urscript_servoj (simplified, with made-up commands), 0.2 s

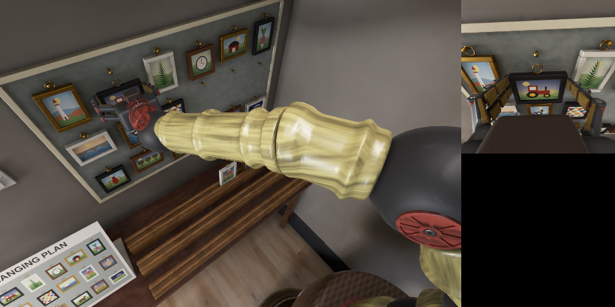R joints -20 9 28 79 64 -22 -57, 861 197 633, 96 -2 -26, -2 -100 1, 119. Torso joints 248. Base. Camera 257 293 1037, 49 -39 -78, -62 -79 1
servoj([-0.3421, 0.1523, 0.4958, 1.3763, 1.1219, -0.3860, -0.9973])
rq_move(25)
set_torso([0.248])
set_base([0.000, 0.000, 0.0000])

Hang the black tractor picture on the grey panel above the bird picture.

servoj([-0.3381, 0.1847, 0.4361, 1.3702, 1.1910, -0.3691, -1.0738])
rq_move(46)
set_base([0.000, 0.000, 0.0003])
